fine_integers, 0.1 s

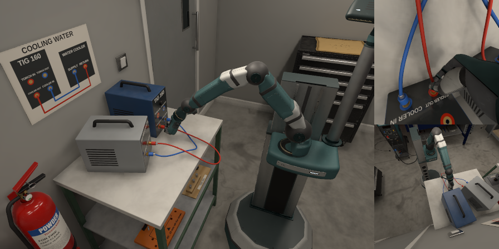R 109 -658 910, -43 -78 -46, 70 4 -71, 0, tips 16 40 124, 16 59 125, 7 45 63. Base. Camera 1060 -107 1725, -74 -33 -59, -39 92 -3
10895,-65825,90999,14166,22120,-15946,0,1587,4019,12373,1573,5889,12494,681,4508,6295,0,0,0

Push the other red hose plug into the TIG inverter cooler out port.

10929,-66952,91214,14116,21954,-16038,31,1818,6541,11109,2054,3311,11222,678,4514,6292,1,-1,-3
